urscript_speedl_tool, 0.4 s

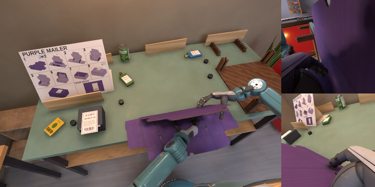R 312 638 353, -59 44 -68, -62 30 73, 96, tips 15 -12 123, 20 96 127, 5 108 124. L 195 704 324, -12 55 83, -98 4 -17, 86, tips 11 2 125, 17 -100 126, 4 -99 126. Base. Camera 1517, -3 81 59, 100 4 0

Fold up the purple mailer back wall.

speedl(in_tool([-0.023, -0.016, 0.022, 0.04, -0.18, -0.17]), a=5) # right
rq_move(0) # right
set_thumb([0.000, 0.000, 0.000]) # right
set_index([0.003, 0.002, 0.001]) # right
set_middle([-0.003, -0.004, 0.003]) # right
speedl(in_tool([0.000, 0.000, 0.000, 0.00, 0.00, 0.00]), a=5) # left
rq_move(22) # left
set_thumb([0.000, 0.006, -0.001]) # left
set_index([0.000, -0.006, 0.001]) # left
set_middle([0.000, 0.000, 0.000]) # left
set_base([0.000, 0.000, 0.000])
